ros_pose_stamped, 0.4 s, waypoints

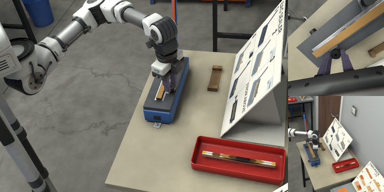R 649 -226 98, 1 0 -100, 93 37 1, 26. Base. Camera 224 -1037 941, 27 67 -69, 86 -48 -14
pose: {position: {x: 0.6495, y: -0.2255, z: 0.0983}, orientation: {x: 0.563, y: 0.827, z: 0.002, w: 0.002}}
gripper: {position: 0.0258}
base: {forward: 0.0000, left: 0.0000, turn_left: 0.000}

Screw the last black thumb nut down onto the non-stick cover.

pose: {position: {x: 0.6488, y: -0.2244, z: 0.0994}, orientation: {x: 0.561, y: 0.828, z: 0.004, w: 0.001}}
gripper: {position: 0.0408}
base: {forward: 0.0001, left: 0.0002, turn_left: 0.000}
